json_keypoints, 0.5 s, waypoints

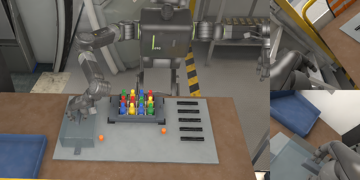R 603 -412 110, 0 -5 -100, 1 -100 5, 32, tips 15 24 125, 23 70 125, 6 71 125, -10 40 66, -21 39 59. L 402 431 211, 6 0 -100, -100 1 -6, 20, tips 15 -22 124, 15 -72 126, 7 -43 74, -10 -40 66, -21 -39 59. Base. Camera 1336 -132 1087, -69 -2 -73, -3 100 0
{"right": {"points": [602.7, -405.4, 229.4, 602.4, -385.8, 108.2, 602.9, -437.3, 110.8], "thumb": [15.0, 23.6, 124.8], "index": [23.5, 69.7, 125.1], "middle": [6.3, 70.5, 124.8], "ring": [-9.8, 40.3, 66.3], "little": [-21.5, 39.0, 59.4]}, "left": {"points": [394.5, 431.7, 331.2, 381.6, 431.5, 210.2, 421.9, 431.2, 212.6], "thumb": [15.4, -22.2, 124.1], "index": [15.4, -71.9, 125.7], "middle": [6.6, -43.3, 73.7], "ring": [-9.8, -40.4, 65.9], "little": [-21.0, -39.4, 59.4]}, "base": [0.0, 0.0, 0.000]}

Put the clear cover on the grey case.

{"right": {"points": [603.1, -405.1, 229.2, 602.9, -398.4, 108.7, 603.1, -424.2, 110.0], "thumb": [16.1, 39.0, 124.8], "index": [21.9, 58.7, 126.1], "middle": [3.5, 56.7, 125.1], "ring": [-9.8, 40.3, 66.4], "little": [-21.4, 39.1, 59.9]}, "left": {"points": [394.8, 431.8, 330.9, 382.1, 431.6, 209.9, 422.3, 431.4, 212.4], "thumb": [15.4, -22.3, 124.1], "index": [15.9, -71.8, 124.9], "middle": [6.5, -43.5, 73.5], "ring": [-9.8, -40.4, 65.4], "little": [-21.7, -39.4, 58.9]}, "base": [0.1, 0.1, 0.000]}
